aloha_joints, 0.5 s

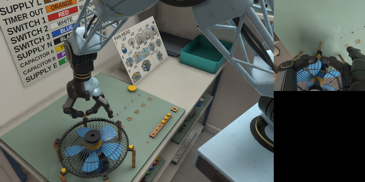R joints -67 42 -44 109 47 45 99, 589 370 163, 2 8 -100, -23 -97 -8, 6, tips 0 -17 159, 30 95 176, 0 12 160, -30 95 176. Torso joints 597. Base. Camera -1 584 763, 61 -49 -63, -61 -79 2
[-1.164, 0.738, -0.772, 1.897, 0.828, 0.791, 1.723, 0.04, 0.000, -0.017, 0.159, 0.030, 0.095, 0.176, 0.000, 0.012, 0.160, -0.030, 0.095, 0.176, 0.597, 0.000, 0.000, 0.000]

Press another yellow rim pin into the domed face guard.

[-1.156, 0.744, -0.760, 1.902, 0.838, 0.776, 1.711, 0.00, 0.000, -0.003, 0.150, 0.030, 0.095, 0.176, 0.000, -0.009, 0.146, -0.030, 0.095, 0.176, 0.597, 0.000, 0.000, 0.000]
